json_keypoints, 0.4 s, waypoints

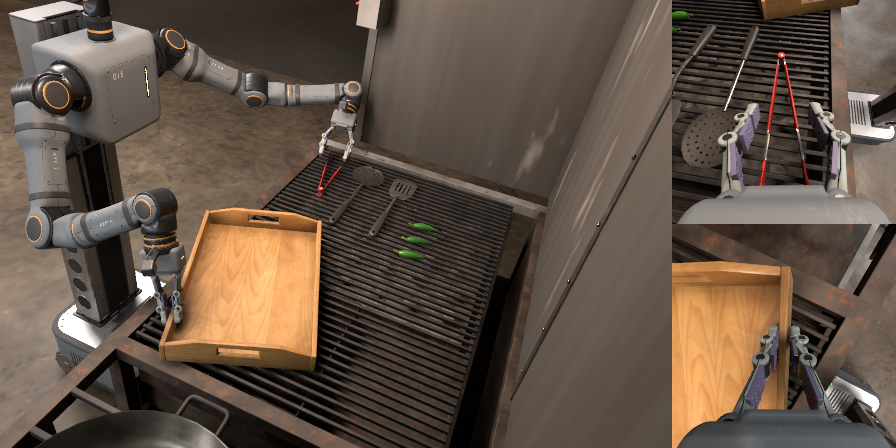R 550 -403 45, 30 -29 -91, -89 -41 -17, 13. L 572 380 70, 12 -80 -59, -99 -16 1, 66. Camera 1083 -987 869, -26 76 -59, 91 40 11
{"right": {"points": [513.4, -368.2, 154.5, 564.7, -395.6, 48.2, 535.0, -409.4, 42.6]}, "left": {"points": [557.2, 475.5, 140.6, 529.6, 372.7, 70.5, 614.5, 386.6, 69.5]}}

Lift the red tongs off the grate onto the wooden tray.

{"right": {"points": [441.2, -364.5, 154.7, 480.3, -402.5, 47.4, 461.2, -407.1, 43.9]}, "left": {"points": [556.6, 475.3, 141.1, 529.2, 372.6, 70.8, 614.0, 386.6, 69.9]}}
